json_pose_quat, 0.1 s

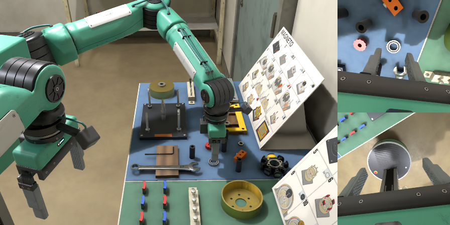R 403 -130 284, 0 0 -100, 0 -100 0, 110. L 596 322 41, 0 0 -100, 31 -95 0, 48. Base. Camera 730 -471 731, -27 78 -57, 95 31 -2
{"right": {"position": [0.403, -0.130, 0.284], "rotation": [0.001, 1.000, 0.000, -0.001], "gripper": 0.110}, "left": {"position": [0.596, 0.322, 0.041], "rotation": [0.000, -0.988, -0.155, -0.002], "gripper": 0.048}, "base": [0.000, 0.000, 0.000]}

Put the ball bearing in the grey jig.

{"left": {"position": [0.597, 0.323, 0.008]}}
